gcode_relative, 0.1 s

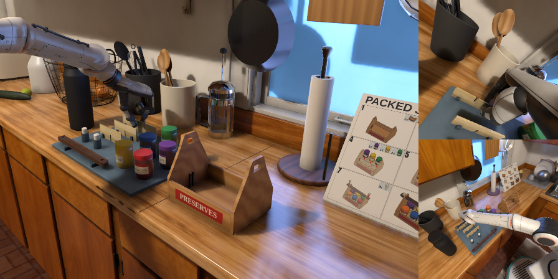R 715 507 59, 10 3 -99, 97 24 10, 2, tips 21 49 177, 22 83 178, 8 62 106, -14 57 94, -30 56 85. Base. Camera 392 -695 495, 42 82 -38, 89 -45 2

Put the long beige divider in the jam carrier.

G91 G1 X0.2 Y0.4 Z-1.4 A0.0 B0.0 C0.0 S0.0
